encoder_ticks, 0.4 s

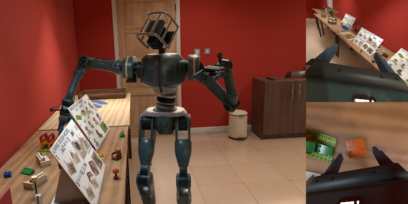R joints 28 104 -87 91 -105 21 68, 208 -683 46, 17 -30 -94, -87 -50 0, 90. L joints 11 42 32 136 -98 75 -3, 417 281 433, 80 -56 -22, -57 -82 3, 110. Torso joints 461. Base. Camera 2032 313 672, -96 -18 -22, -18 98 -4
2368,3235,1057,3088,859,2284,2822,90,2169,2523,2414,3594,937,2899,2010,110,461,0,0,2048

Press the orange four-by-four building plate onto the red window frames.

2368,3222,1057,3072,868,2284,2815,90,2169,2523,2414,3594,937,2899,2010,110,461,0,0,2048
